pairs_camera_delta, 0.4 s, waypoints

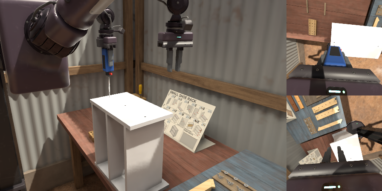R 107 -97 748, -1 95 32, -94 10 -32, 20. L -168 -156 1015, 1 95 32, 59 25 -77, 42. Base. Camera 711, 1 -95 -31

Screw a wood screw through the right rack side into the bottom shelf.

R: position x=-1 y=+0 z=-1 rotation rx=-0.1 ry=+0.0 rz=+0.0 | L: position x=+0 y=+11 z=+4 grip=-10 | base forward=+0 left=+0 turn_left=+0.0
